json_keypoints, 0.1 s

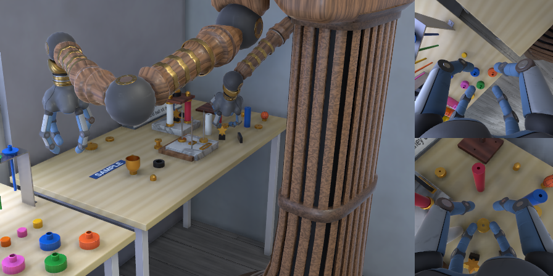R 589 -379 58, 45 -43 -79, -89 -13 -44, 56, tips 0 -42 179, 42 0 179, 0 34 178, -39 2 179. L 446 560 268, 0 0 -100, 0 -100 0, 69, tips 0 45 179, 44 0 179, 0 -44 179, -44 0 179. Base. Camera -777 1442 874, 58 -72 -37, -77 -63 2
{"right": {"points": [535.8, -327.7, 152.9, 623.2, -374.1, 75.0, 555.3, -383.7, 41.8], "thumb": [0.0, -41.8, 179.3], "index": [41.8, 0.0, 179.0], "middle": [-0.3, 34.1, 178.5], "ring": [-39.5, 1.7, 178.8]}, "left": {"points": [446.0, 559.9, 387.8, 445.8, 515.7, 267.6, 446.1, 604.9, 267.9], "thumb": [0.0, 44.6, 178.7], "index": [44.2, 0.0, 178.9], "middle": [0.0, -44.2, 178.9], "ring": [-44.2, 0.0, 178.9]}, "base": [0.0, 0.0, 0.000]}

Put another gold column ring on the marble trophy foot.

{"right": {"points": [528.4, -338.9, 196.5, 609.0, -386.2, 115.3, 554.7, -393.9, 88.8], "index": [42.1, 0.0, 179.1], "middle": [-5.5, 28.8, 176.3], "ring": [-33.7, 5.9, 176.8]}, "left": {"points": [445.6, 559.9, 387.9, 445.5, 515.6, 267.7, 445.8, 605.3, 268.1], "thumb": [0.0, 45.1, 179.1], "index": [45.2, 0.0, 179.2], "middle": [0.0, -45.3, 179.2], "ring": [-44.3, 0.0, 179.2]}}
